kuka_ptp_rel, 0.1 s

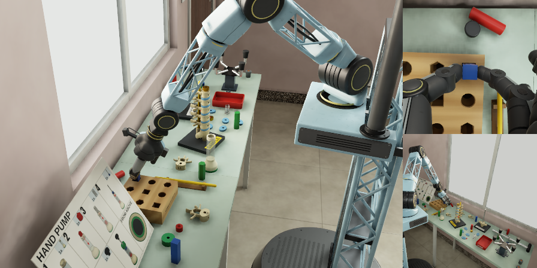R joints -53 49 -23 108 8 6 118, 687 360 894, 42 -1 -91, 7 -100 4, 15, tips 0 -21 174, 30 94 176, 0 18 176, -30 94 176. Torso joints 588. Camera 52 1510 1815, 28 -81 -51, -94 -33 2

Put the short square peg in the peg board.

PTP_REL {A1 -0.08, A2 -0.28, A3 -0.10, A4 0.10, A5 0.00, A6 0.17, A7 -0.06}
GRIP(12.7)
SET_thumb({thumb_x 0.0, thumb_y -6.0, thumb_z 2.0})
SET_middle({middle_x 0.0, middle_y 9.1, middle_z 3.1})
